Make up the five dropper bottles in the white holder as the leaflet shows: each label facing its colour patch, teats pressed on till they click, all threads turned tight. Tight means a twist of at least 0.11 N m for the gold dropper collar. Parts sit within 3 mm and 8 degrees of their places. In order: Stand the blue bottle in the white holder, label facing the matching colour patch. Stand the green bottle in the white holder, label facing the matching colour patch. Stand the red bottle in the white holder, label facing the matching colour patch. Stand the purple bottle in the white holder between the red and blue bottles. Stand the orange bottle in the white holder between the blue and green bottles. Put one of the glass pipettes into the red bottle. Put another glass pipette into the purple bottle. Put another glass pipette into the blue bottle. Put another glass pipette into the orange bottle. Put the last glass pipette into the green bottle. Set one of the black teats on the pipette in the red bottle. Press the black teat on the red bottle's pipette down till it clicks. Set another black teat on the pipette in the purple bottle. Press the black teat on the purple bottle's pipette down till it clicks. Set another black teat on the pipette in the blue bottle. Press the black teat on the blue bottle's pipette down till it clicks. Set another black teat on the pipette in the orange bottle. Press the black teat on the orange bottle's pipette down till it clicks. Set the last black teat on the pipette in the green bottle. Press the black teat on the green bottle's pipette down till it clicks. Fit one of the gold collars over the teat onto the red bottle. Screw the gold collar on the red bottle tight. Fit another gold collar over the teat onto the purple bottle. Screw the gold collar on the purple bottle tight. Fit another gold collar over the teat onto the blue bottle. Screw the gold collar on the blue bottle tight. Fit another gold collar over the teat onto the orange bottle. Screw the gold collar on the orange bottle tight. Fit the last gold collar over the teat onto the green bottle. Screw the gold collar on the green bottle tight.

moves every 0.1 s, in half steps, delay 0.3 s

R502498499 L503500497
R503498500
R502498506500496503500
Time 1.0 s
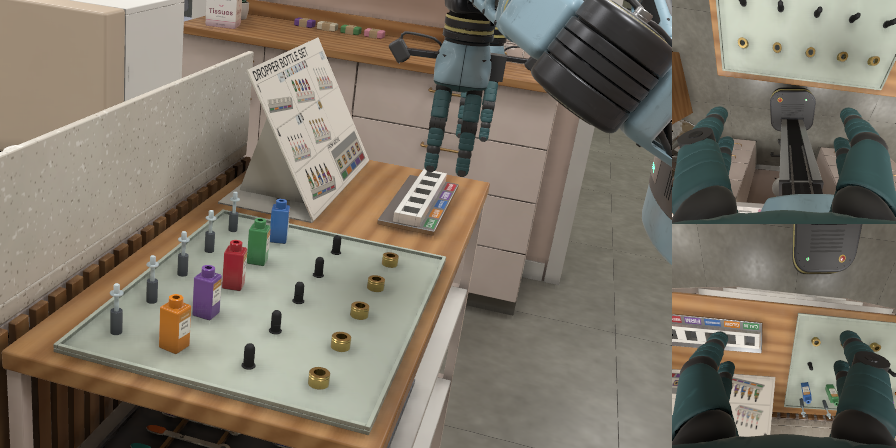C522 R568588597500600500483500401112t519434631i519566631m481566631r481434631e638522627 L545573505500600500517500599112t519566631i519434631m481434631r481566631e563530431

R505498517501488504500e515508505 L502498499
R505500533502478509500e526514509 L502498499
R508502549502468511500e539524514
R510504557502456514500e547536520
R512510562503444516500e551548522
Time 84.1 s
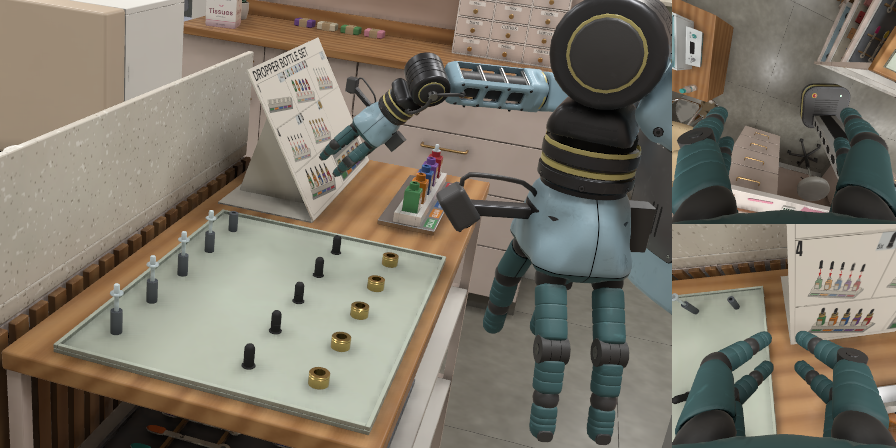C522 R511614607441577525538500592023t519480631i519520631m481520631r481480631e619573608 L546573377500600500493500600112t519566631i519434631m481434631r481566631e611551356

R379498417498486501500
R378498418500486503500
R378498418500488503500
R380502421500488503500
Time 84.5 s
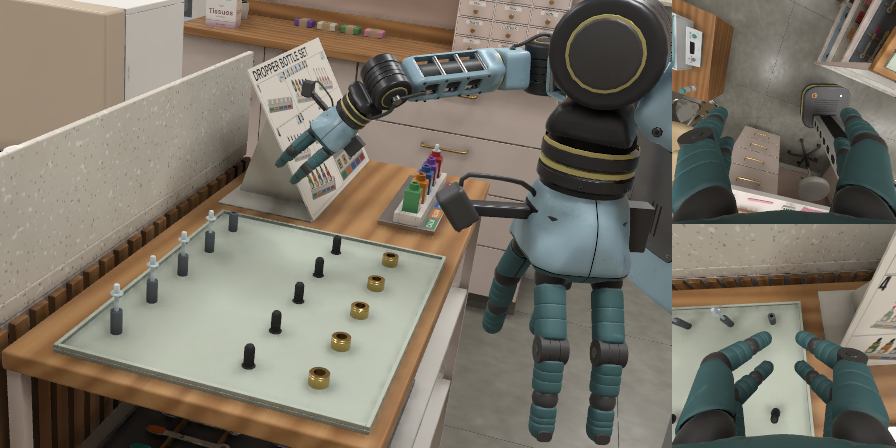C522 R490614591439577520531500595023t519480631i519520631m481520631r481480631e591559609 L546573378500600500493500600112t519566631i519434631m481434631r481566631e611551356

R396520429498488501500
R415536442498490501500
R446534462
R473520481500496503500
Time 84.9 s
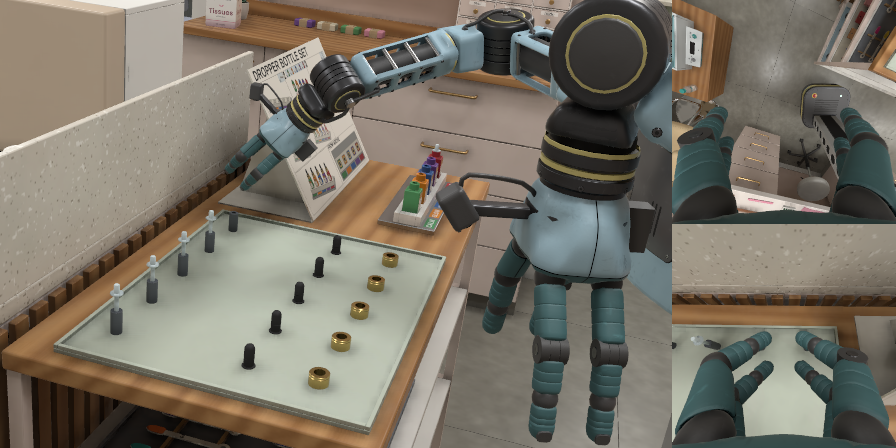C522 R470615579438577516524500597023t519480631i519520631m481520631r481480631e570553599 L546573377500600500493500600112t519566631i519434631m481434631r481566631e611551356

hold
hold
hold
hold
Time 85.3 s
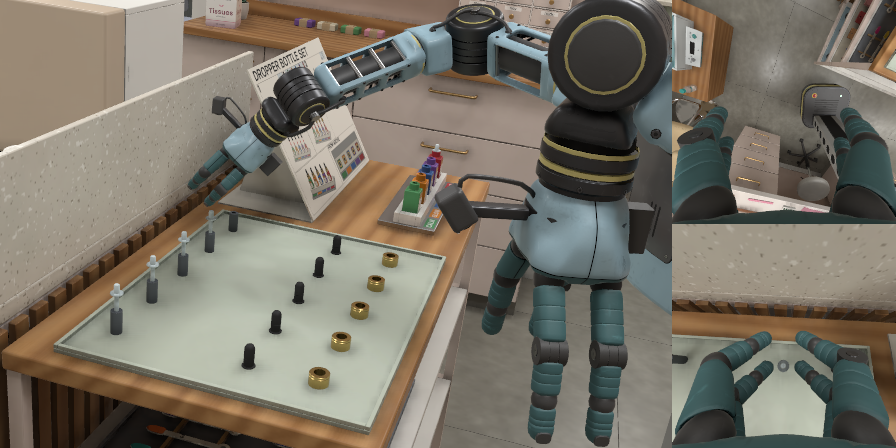C522 R461619572437577513521500598023t519480631i519520631m481520631r481480631e563553594 L545573377500600500493500600112t519566631i519434631m481434631r481566631e611552356

hold
hold
R503498503
hold
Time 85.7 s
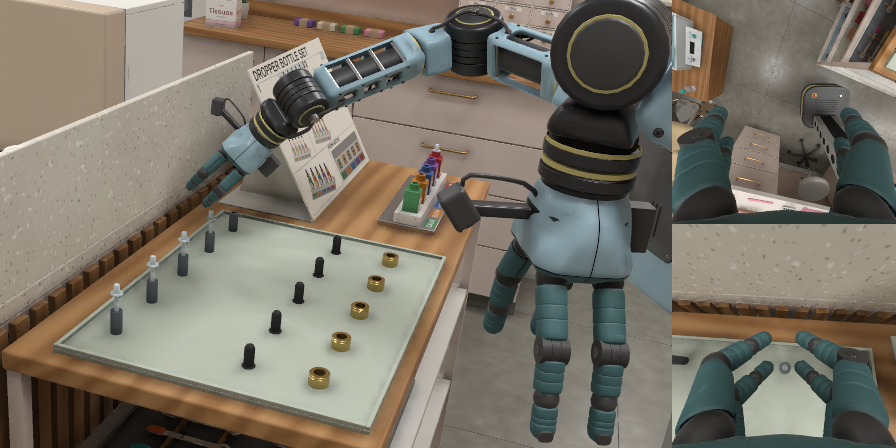C522 R461619572437576513520500598023t519480631i519520631m481520631r481480631e563554594 L546573377500600500493500600112t519566631i519434631m481434631r481566631e611551356

hold
hold
R501524502
R503546500
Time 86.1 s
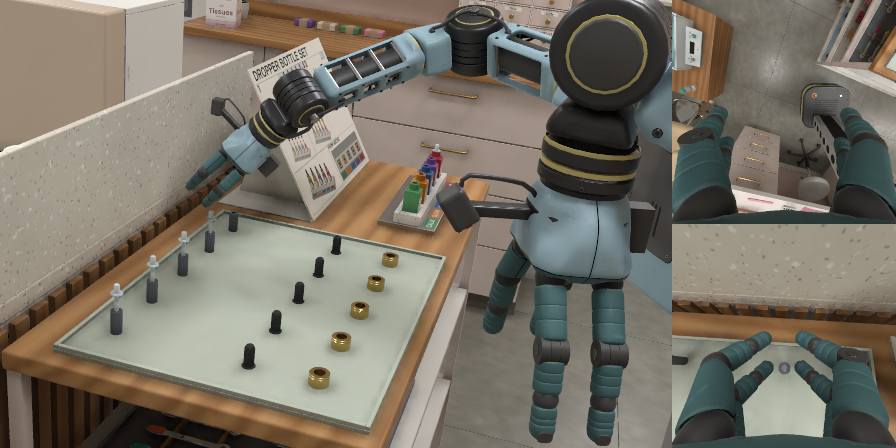C522 R461619573437576513520500598023t519480631i519520631m481520631r481480631e563554594 L546573377500600500493500600112t519566631i519434631m481434631r481566631e611551356

R503544500
R503526500
R503510500500500500500
hold
hold
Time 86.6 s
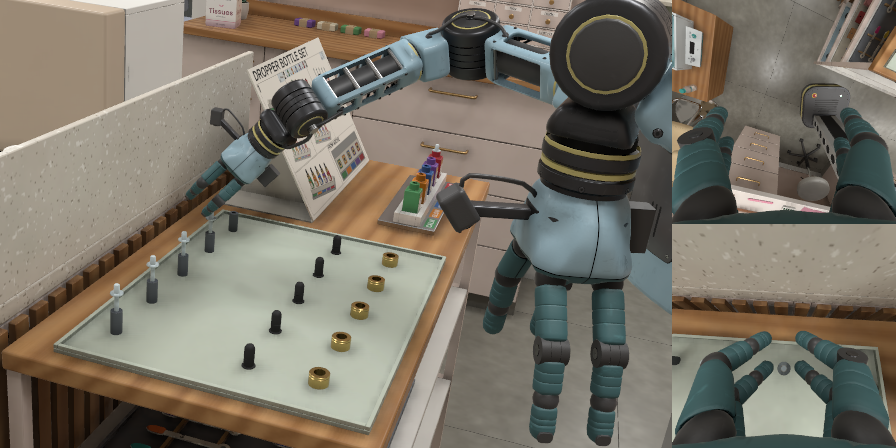C522 R461625573437576513520500598023t519480631i519520631m481520631r481480631e562556593 L546573377500600500493500600112t519566631i519434631m481434631r481566631e611551356

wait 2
Rm500496501r500505501
Rr500504501
Rm500496501r500504501
Rm500495500r500505500
